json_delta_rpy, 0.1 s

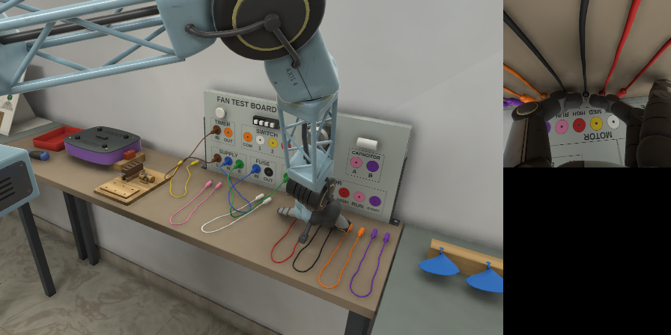R 689 -505 14, 67 -6 -74, 21 97 12, 9, tips 0 -19 156, 30 118 163, 0 13 157, -30 122 159. Camera -171 -590 601, 84 29 -45, 34 -94 2

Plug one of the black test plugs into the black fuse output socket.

{"arm": {"position": {"x": 3.6, "y": -0.9, "z": -2.8}, "grip": 0.11, "thumb": {"thumb_x": 0.0, "thumb_y": 1.0, "thumb_z": -0.1}}}
